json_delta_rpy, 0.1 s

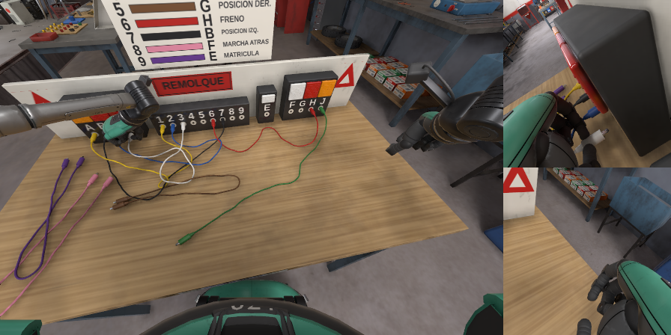R 436 -345 138, 20 16 -97, 64 -77 0, 13, tips 17 27 106, 18 67 108, 6 43 74, -10 40 66, -22 39 60. L 563 403 34, 15 16 -98, 13 -98 -14, 1, tips 19 -35 106, 19 -56 108, 7 -46 63, -10 -43 55, -22 -42 50. Base. Head 0 46. Camera 128 0 451, 61 0 -79, 0 -100 0

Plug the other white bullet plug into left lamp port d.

{"right": {"grip": 0.14}, "left": {"position": {"x": 2.2, "y": 0.8, "z": -0.9}, "grip": 0.00}}
